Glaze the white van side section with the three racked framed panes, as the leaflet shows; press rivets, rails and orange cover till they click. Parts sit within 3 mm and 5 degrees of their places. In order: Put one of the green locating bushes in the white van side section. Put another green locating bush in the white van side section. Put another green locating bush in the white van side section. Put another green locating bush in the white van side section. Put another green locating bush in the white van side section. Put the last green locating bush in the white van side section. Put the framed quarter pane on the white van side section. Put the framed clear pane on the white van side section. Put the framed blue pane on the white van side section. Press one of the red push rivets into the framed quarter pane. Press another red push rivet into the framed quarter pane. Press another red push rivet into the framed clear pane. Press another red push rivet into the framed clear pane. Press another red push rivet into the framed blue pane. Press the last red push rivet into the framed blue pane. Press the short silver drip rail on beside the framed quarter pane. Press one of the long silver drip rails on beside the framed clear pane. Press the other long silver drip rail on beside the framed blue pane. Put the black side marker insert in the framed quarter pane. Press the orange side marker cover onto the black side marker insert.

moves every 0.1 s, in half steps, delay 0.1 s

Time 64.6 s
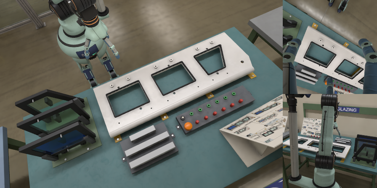C561 R442647390500600500590500543142t500418647i571541647m429541647e389557453

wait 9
R500500500500502500500t500501500i499500500m501500500
R500500500500508500500t500512500i490494500m510494500
R500500500500518500500
R500498500500536500500t500510499i491495499m509495499
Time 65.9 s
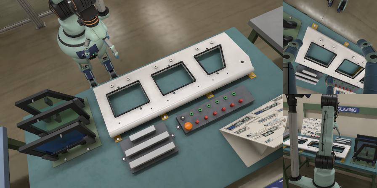C561 R442647390500600500593500536128t500428647i562536647m438536647e389557453

R500498500500554500500t500507499i491495499m509495499
R500498500500568500500t500506500i490495500m510495500
R500498500500580500500t500505500i490494500m510494500
R500498500500588500500t500506500i489494500m511494500
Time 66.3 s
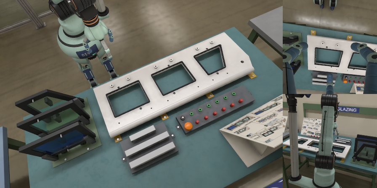C561 R442646390500600500599500488107t500436647i552530647m448530647e389557453

R500498500500590500500t500507500i490494500m510494500
R500498500500590500500t500508500i490494500m510494500
R500498500500586500500t500508500i490494496m510494496
R500498500500576500500t500509500i490494492m510494492
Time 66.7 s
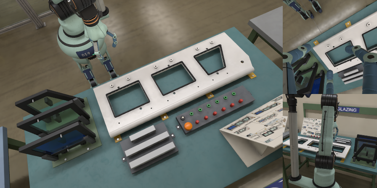C561 R442646390499600500571501429081t500445646i539523646m461523646e389557453

R500498500500562500500t500509500i488493487m512493487
R500498500500544500500t500510498i490494490m510494490
R500498500500526500500t500512493i490494494m510494494
R500500500500512500500t500512490i491495498m509495498
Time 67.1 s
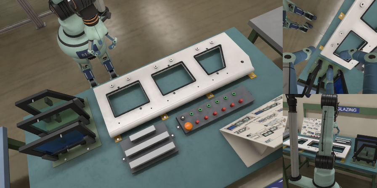C561 R442646390499600500543500410052t500458644i526515633m474515633e389557453

Rt500512488i495497499m505497499
Rt500510492i497498499m504498499
Rt500508496
Rt500506499i499499500m501499500
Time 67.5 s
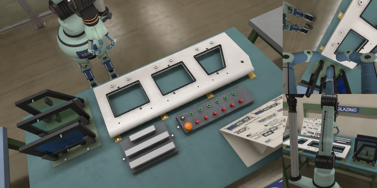C561 R442646390499600500541500409034t500472633i520512632m480512632e389557453

R500498500t500505500
R500496500t500496501i495497498m505497498e497506503
Rt500502500i499500500m501500500e495518505
Rm499501500e494530508
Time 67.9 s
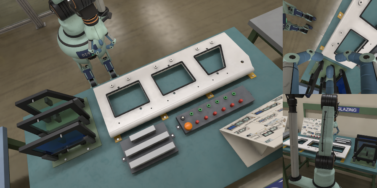C561 R442646390499600500541501409029t500473633i518510632m483510632e389558454

Ri502501501e494534508
Rt500502500e494538508
R500500498e494538508
Re495534505
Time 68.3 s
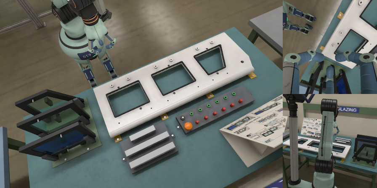C561 R442646390499600500541500409029t500477633i519511632m480512632e387566455

R500500500e497526503
Re498518502
hold
hold
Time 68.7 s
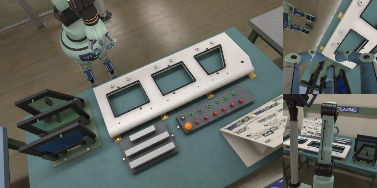C561 R442645390499600500541500409029t500477633i519511632m480512632e387570456

hold
hold
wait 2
B501501500
B502504500
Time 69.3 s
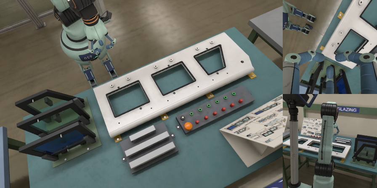C561 R442646390499600500541500409029t500477633i519511632m480512632e387570456

B503507500
B505511500
B507514500
B509517500
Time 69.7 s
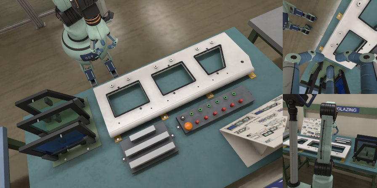C561 R445645390499600500541500409029t500477633i519511632m480512632e392570456

B510520500
B511523500
B512525501
B514528501
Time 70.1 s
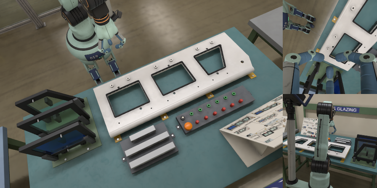C561 R456646390499600500541500409029t500477633i519511632m480512632e403570456

B515530500
B516532500
B517533500
B518535500
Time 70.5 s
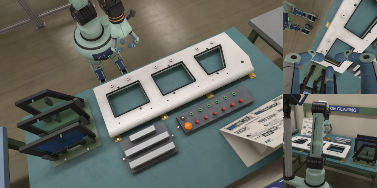C561 R471646389499600500541500409029t500477633i519511632m480512632e418570455

B518537500
B519539501
B519539501
B519539500
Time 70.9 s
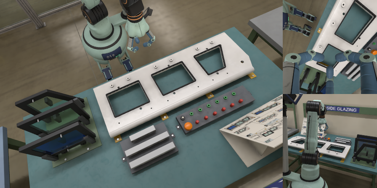C561 R489646389499600500541500409029t500477633i519511632m480512632e436570455

B520540500
B520539500
B519539500
B519539500
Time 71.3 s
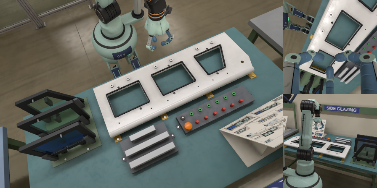C561 R508646388499600500541500409029t500477633i519511632m480512632e455570454

B518537501
B518536501
B518535500
B517533500
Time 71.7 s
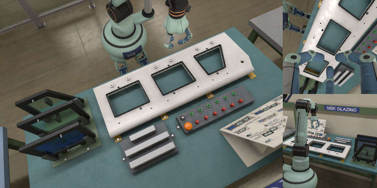C561 R526646388499600500542500409029t500477633i519511632m480512632e473570454

B516532500
B514530501
B513527500
B512524500
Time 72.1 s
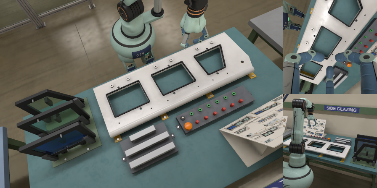C561 R542646388499600500542501409029t500477633i519511632m480512632e487570453

B511522500
B510519500
B508515500
B506512500
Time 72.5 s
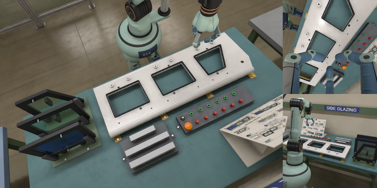C561 R552646388499600500542500409029t500477633i519511632m480512632e497570453

B504510501
B503507500
hold
hold
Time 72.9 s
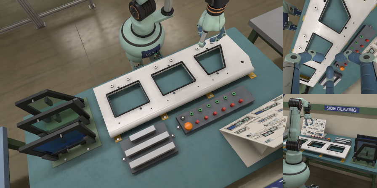C561 R556646388499600500542500409029t500477633i519511632m480512632e500570453

hold
hold
hold
hold
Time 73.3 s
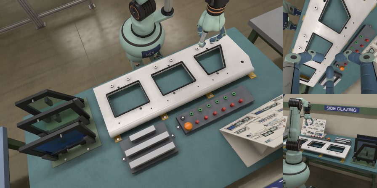C561 R555646388499600500542500409029t500477633i519511632m480512632e500570453

hold
R514516489
R530536479
R548556467
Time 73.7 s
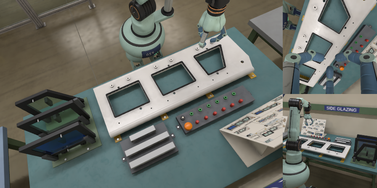C561 R557648386499600500542501409029t500477633i519511632m480512632e503571450

R556568459
R561572453
R563574453
R564576455
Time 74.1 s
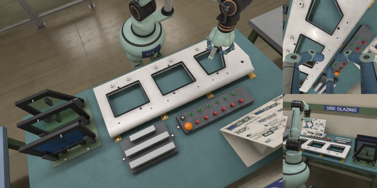C561 R569662377499600501542501409029t500477633i519511632m480512632e515580438

R564576455
R563574453
R563574453
R566576455
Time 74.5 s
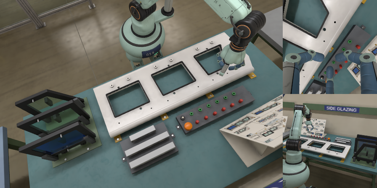C561 R583678367499600501542501409029t500477633i519511632m480512632e528593426

R564576455
R558578458
R549576464
R532564477
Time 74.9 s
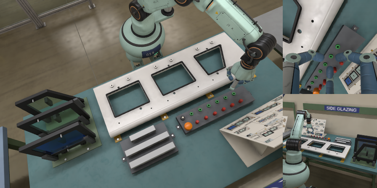C561 R596695358498600501542501409029t500477633i519511632m480512632e539611416

R514550489
R503528497
R500510500500502498500
hold
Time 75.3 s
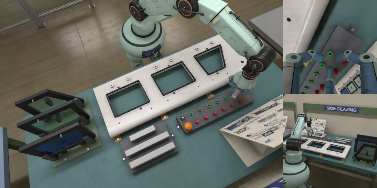C561 R599704356499600501542501409029t500477633i519511632m480512632e541616415

hold
R500510500
R500522500
R500528500
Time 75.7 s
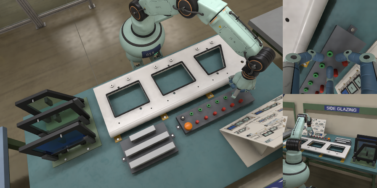C561 R599705356500600500541501409029t500477633i519511632m480512632e541616414

R500528500
R500528500
R500524500
R500514500
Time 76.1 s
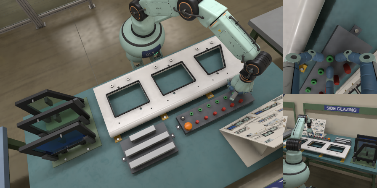C561 R599711356500600501541501409029t500477633i519511632m480512632e542619413

hold
hold
Rt500505500i496498500m504498500
hold
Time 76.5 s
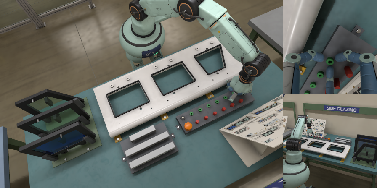C561 R599712356500600500541501409028t500479632i519511632m481511632e542619413

Ri496498500m504498500
Rt500503500i496498500m504498500
Rt500503500i496498500m504498500
Rt500503500i496498500m504498500
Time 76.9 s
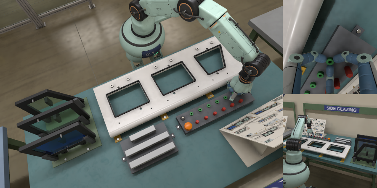C561 R599712356500600500541501409017t500484632i514508632m486509632e542619413

Rt500504500i496498500m504497500
Rt500500499i499499499m501499499
Rt500502498i496498497m504498497
R500500500t500503497i494497495m506497495
R500486500m505497496
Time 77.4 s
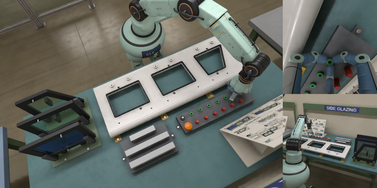C561 R599712356500600500541501409013t500485632i512507632m487508632e542619413

R500470500i495497497m505497497
R500454500
R497446505
R485446526i495498497
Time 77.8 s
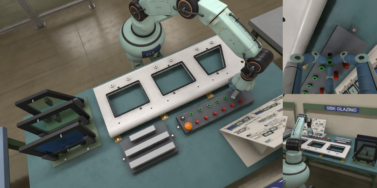C561 R599704356500600500541500409013t500485632i512507632m487507631e540614415

R471454554
R459470575
R454486586
R454494588
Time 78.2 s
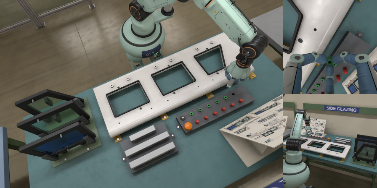C561 R591697371500600500541500409013t500485632i512507632m487507631e533598425

R455498584
R465504561
R478512540
R491510516
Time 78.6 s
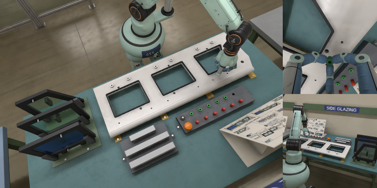C561 R583698385500600500541500409013t500485632i512507632m487507631e527588432

R497504505
hold
hold
R502512500
R502522500
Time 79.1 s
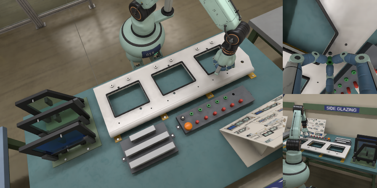C561 R583698385500600500541500409013t500485632i512507632m487507631e527589432

R500522500
R500518500
R500512500
R500508500
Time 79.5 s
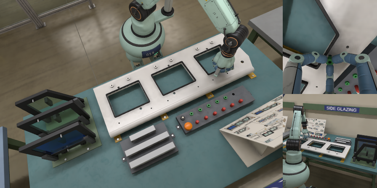C561 R583703385500600501541501409013t500485632i512507632m487507631e529590431

R500506500
hold
hold
hold
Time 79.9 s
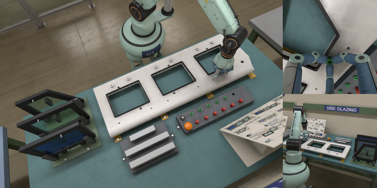C561 R583704385500600500541501409013t500485631i512507632m487507631e529590430

Rt500501500i498499499m502499499
Rt500500499i499500500m501500500
Rt500498500i502501500m498501500
Rt500498500
R500500498
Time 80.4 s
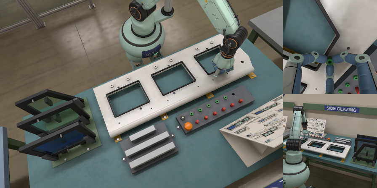C561 R583704385500600500541501409016t500484632i513507632m486508632e529590430

Rt500499500
Ri501501500
hold
Ri501501501m499501501
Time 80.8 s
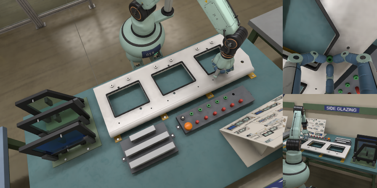C561 R583704385500600500541501409018t500483632i515508632m485508632e529590430

Rt500499501i501501501
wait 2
R501480494t500494501i504502500m496502500
R502464483t500493501
R506468456t500496500
